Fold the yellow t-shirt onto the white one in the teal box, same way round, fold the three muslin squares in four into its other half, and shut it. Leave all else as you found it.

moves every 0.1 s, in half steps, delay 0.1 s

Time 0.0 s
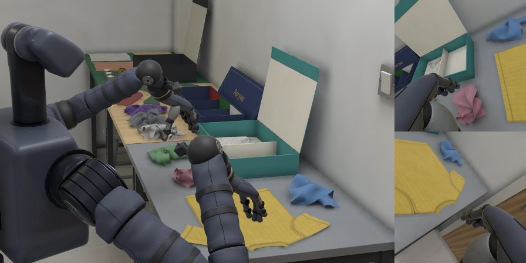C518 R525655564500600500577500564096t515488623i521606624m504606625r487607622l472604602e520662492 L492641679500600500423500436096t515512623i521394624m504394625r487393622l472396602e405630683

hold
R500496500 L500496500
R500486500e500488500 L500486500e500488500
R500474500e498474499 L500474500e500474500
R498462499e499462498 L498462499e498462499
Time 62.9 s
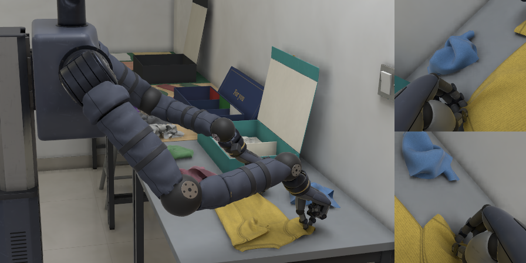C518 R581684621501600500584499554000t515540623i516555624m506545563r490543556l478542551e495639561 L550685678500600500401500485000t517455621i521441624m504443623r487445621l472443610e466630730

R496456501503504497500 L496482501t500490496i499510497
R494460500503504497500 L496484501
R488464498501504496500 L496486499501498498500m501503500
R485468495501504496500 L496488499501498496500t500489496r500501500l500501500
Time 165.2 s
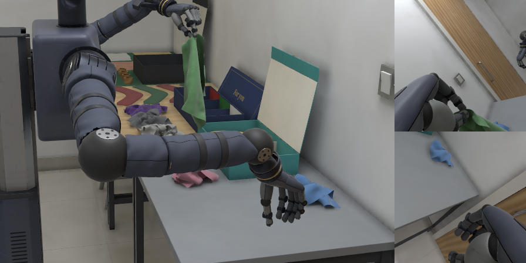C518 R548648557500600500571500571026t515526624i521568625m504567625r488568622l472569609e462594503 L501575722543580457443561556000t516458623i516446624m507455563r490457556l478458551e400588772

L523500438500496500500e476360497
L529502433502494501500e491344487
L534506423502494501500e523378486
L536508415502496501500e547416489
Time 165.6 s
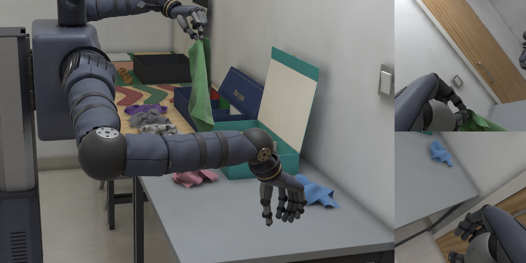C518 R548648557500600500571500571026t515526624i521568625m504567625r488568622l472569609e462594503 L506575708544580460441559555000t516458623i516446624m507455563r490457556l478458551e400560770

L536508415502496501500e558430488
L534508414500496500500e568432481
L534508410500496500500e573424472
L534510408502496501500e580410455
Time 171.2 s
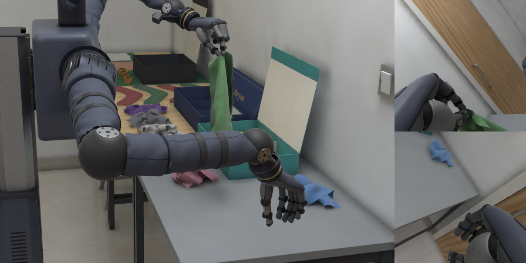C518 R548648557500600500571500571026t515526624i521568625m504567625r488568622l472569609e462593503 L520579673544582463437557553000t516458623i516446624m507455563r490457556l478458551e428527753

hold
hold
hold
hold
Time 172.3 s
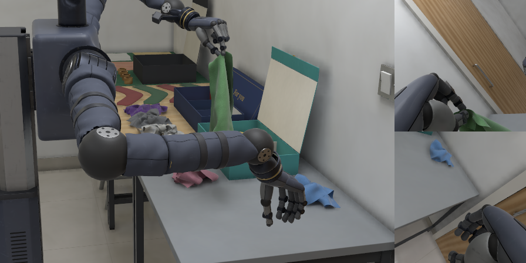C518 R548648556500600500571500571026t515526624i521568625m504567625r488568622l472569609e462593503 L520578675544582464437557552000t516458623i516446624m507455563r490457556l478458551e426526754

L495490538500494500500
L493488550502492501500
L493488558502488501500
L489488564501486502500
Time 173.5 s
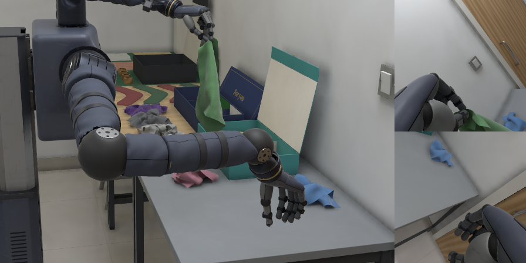C518 R548648556500600500571500571026t515526624i521568625m504567625r488568622l472569610e462593503 L510576714551583478423555532000t516458623i516446624m507455563r490457556l478458551e394547765

L485528550501484502500e477584522
L493530536501486502500e498600527
L502528520501490502500e515600526
L508524509503492503500e530586519
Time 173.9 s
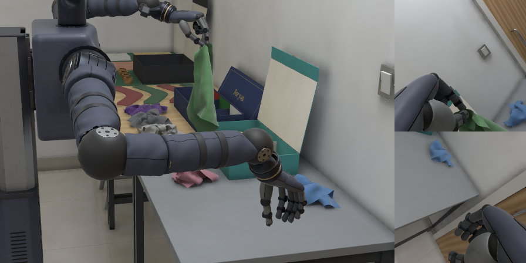C518 R548648557500600500571500571026t515526624i521568625m504567625r488568622l472569609e462593503 L509581723552584483420554524000t516458623i516446624m507455563r490457556l478458551e393567770

L513522500503494503500e533570514
L517520491501494502500e538560514
Re500504500 L522520484e547550510
L525516478501496502500e556542509
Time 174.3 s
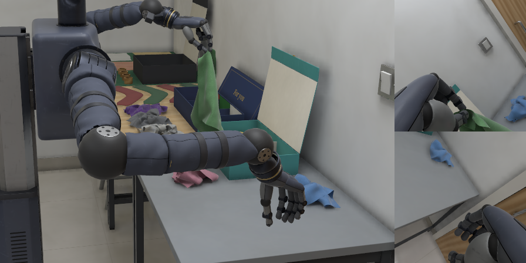C518 R548648556500600500571500571026t515526624i521568625m504567625r488568622l472569609e462593503 L512586721551585486418553522000t516458623i516446624m507455563r490457556l478458551e401580772

L532510470501496502500e567538508
L534504464502496501500e572528503
L532502464500496500500e565516501
L530494463500496500500e565508499
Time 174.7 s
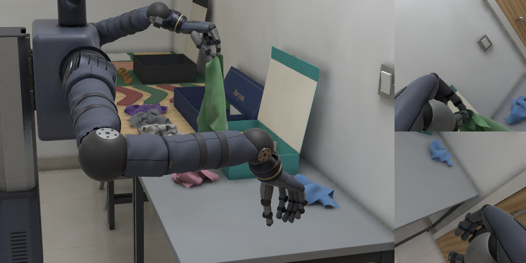C518 R548649557500600500571500571026t515526624i521568625m504567625r488568622l472569609e462594503 L519588715550586488416551520000t516458623i516446624m507455563r490457556l478458551e415586773

L527490466501496502500e564496496
L524490470501496502500e558494495
L521490471500496500500e550492492
L518490474500496500500e544490492
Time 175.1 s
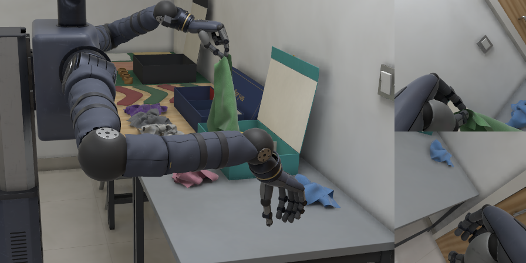C518 R548648557500600500571500571026t515526624i521568625m504567625r488568622l472569609e462594503 L524586708549586490415550517000t516458623i516446624m507455563r490457556l478458551e428585772

L513490479500496500500e533490495
L509490484e527490494
L508492488500498500500e520490496
L504494493e514492496
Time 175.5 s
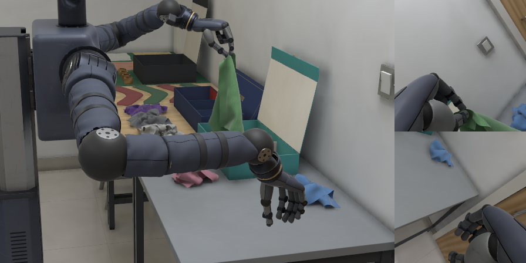C518 R548648557500600500571500571026t515526624i521568625m504567625r488568622l472569609e462594503 L527584704549587491415550516000t516458623i516446624m507455563r490457556l478458551e434583771

hold
L500500500
hold
hold
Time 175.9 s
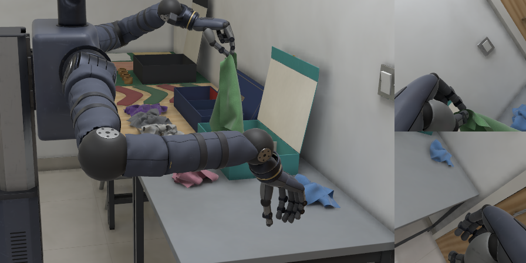C518 R548648557500600500571500571026t515526624i521568625m504567625r488568622l472569609e462594503 L527583704549587491415550515000t516458623i516446624m507455563r490457556l478458551e435583771

hold
hold
hold
hold
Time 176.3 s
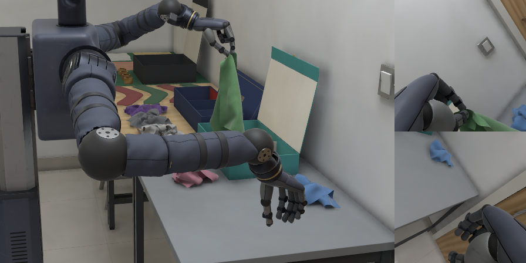C518 R548648557500600500571500571026t515526624i521568625m504567625r488568622l472569609e462594503 L527584704549587491415550515000t516458623i516446624m507455563r490457556l478458551e435583771

hold
hold
hold
hold
hold
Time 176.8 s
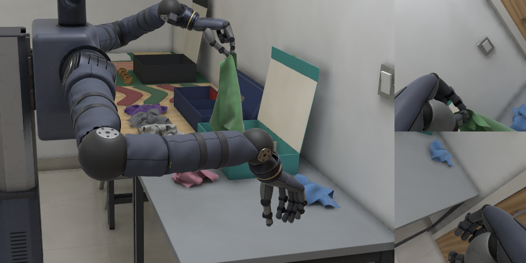C518 R548648557500600500571500571026t515526624i521568625m504567625r488568622l472569609e462594503 L527584704549587491415550515000t516458623i516446624m507455563r490457556l478458551e435583771

hold
hold
hold
hold
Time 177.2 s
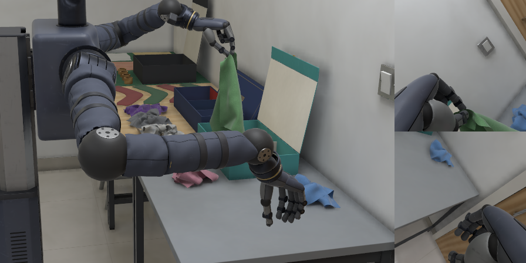C518 R548648557500600500571500571026t515526624i521568625m504567625r488568622l472569610e462594503 L527584704549587491415550515000t516458623i516446624m507455563r490457556l478458551e435583771

hold
hold
hold
hold
Rt500498501i500503501m500498499
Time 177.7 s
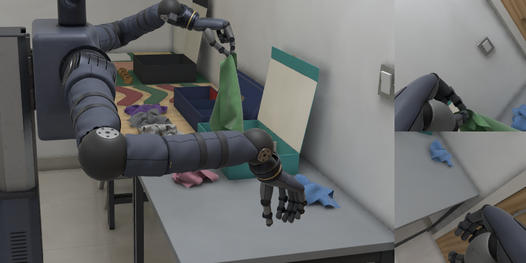C518 R548648557500600500571500571026t515526624i521568625m504567625r488568622l472569609e462594503 L527584704549587491415550515000t516458623i516446624m507455563r490457556l478458551e435583771

Rt500488502i499514503m500488491r500493496l501498499
Rt500475501i497527501m501481475r501480482l504484492
Rt500468498i495531497m502479458r502473462l507471475
Rt500474497i495522496m502490463r502481456l506474458
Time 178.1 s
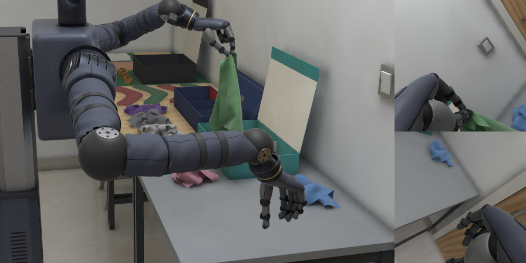C518 R548648557500600500571500571053t515503626i518594627m505546597r489546600l477550599e462594503 L527584704549587491415550515000t516458623i516446624m507455563r490457556l478458551e435583771

Ri497511497m501499480r501494467l502489462
Rm500500492l500500479
Rr500501495l500501493
Rm500499498r500500498
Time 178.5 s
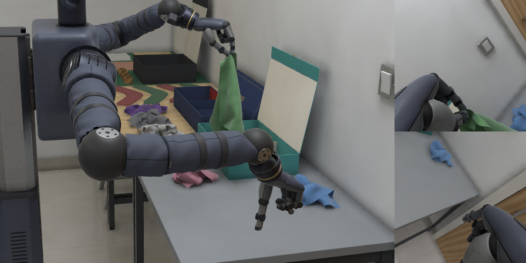C518 R548648557500600500571500571071t515488623i515605624m506543575r490540568l479539561e462594503 L527584704549587491415550515000t516458623i516446624m507455563r490457556l478458551e435583771

Rr500501499l500500498
R500500500500502500500t500510501i500494501
R499500504504506501500t500516501i500488501 L501500498499496502500
R496502507508514500500t500514501i500488501 L503500497499494502500
R495502511513522500500t500512500i500492499 L506500494499492504500
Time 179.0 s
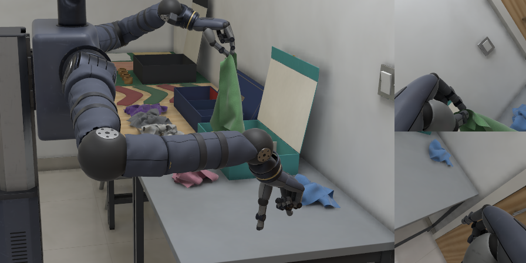C518 R548648557499600502573499568053t515501624i515594626m506543575r490540567l478539559e461596503 L527584704549587492414549514000t516458623i516446624m507455563r490457556l478458551e436583770

R492504514515526500500t500512500i500491499 L506500494501490504500
R490504518516528503500t500506500i500489500 L507500492501488504500
R490504520516528503500t500504500i500495500 L505500491501486504500
R491502522516528501500t500499500 L507500492499486504500
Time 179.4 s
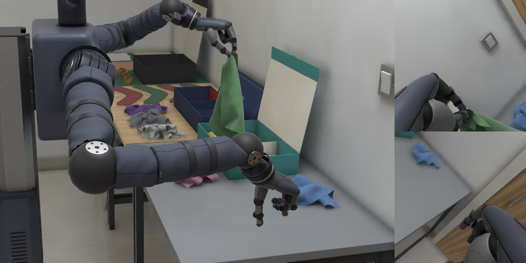C518 R546649561500599513585494553036t515512625i515582625m506543575r490540567l478539559e456602504 L529584702547588495412547507000t516458623i516446624m507455563r490457556l478458551e442582768

R491504524516528501500t500506500i500494500m500500499r500500499 L507500490499488504500
R488504526515528500500t500502500i500497500 L507502490501488504500
R487504528515528500500t501507499i501492499m500500499r500500499 L507502490501488504500
R487502529516528501500t500499500i500501500m500500501r500500501 L509502490501488504500
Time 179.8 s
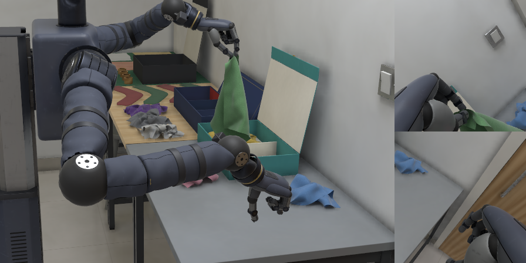C518 R544650566503597523594489533030t515515625i515578625m506543574r490540566l478539559e451610506 L530584700544590499410544499000t516458623i516446624m507455563r490457556l478458551e449581765

R488502532516528503500m500500501r500500501 L509502490499488504500
R488504534516528503500 L508504488499488504500
R488504534516528501500 L510504488501488504500
R485502535516528501500 L510504488501488504500
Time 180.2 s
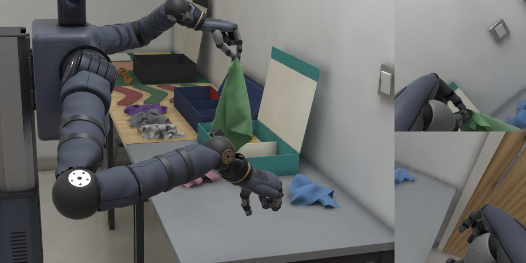C518 R542651574508594534599488511031t515515625i515579625m506543575r490540567l478539559e447620510 L532585698541591503409541490000t516458623i516446624m507455563r490457556l478458551e456581762

R485502535514528502500 L508502486501488504500
R486502538514528502500 L508502486499488504500
R486502540516528501500 L510504486498488506500
R485502542516528501500 L510506486500488506500
